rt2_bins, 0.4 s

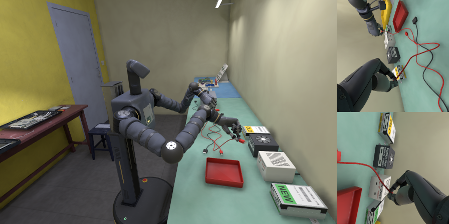R 652 -117 157, 55 -57 -61, 72 70 0, 0, tips 15 37 125, 16 54 126, 6 44 67, -10 41 60, -21 40 54. L 527 239 176, 61 27 -75, -41 91 -1, 0, tips 15 -38 125, 16 -53 126, 6 -44 67, -10 -42 60, -21 -40 54. Base. Camera 524 -932 627, -26 89 -37, 97 25 -6

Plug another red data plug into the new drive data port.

0 132 85 120 128 129 170 254 128 128 128 128 128 128 128 128 128 128 128 128 128 128 128 157 58 113 130 121 113 255 129 127 127 128 130 127 128 128 125 128 128 126 128 128 127 128 128 128
